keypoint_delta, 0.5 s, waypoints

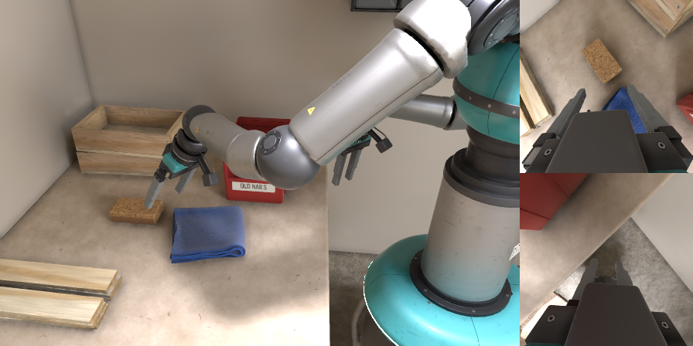R 205 595 917, -9 99 14, 83 0 56, 33. L -212 558 791, -44 87 21, 60 11 79, 80. Camera 647, 0 54 84, 100 0 0

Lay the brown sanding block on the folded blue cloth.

R500500500 L514551530397439511484478473
